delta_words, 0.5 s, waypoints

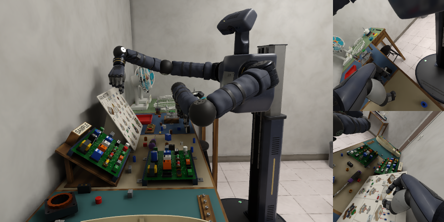R -235 138 1143, 0 100 0, -2 0 -100, 8, tips 15 31 124, 15 63 126, 7 44 74, -10 40 66, -21 39 59. L 96 323 1145, 0 100 -1, -27 -1 -96, 20, tips 15 -22 124, 15 -71 126, 7 -43 74, -10 -40 66, -22 -39 59. Base. Camera 401, -1 21 98, 100 3 0

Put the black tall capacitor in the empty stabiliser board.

R right 0t500500500i500500500m500500501r500500501l500500500 L right 8 down 12 away 90 cw 4 close 1t499500500i500500500m500500500r500500500l500500500
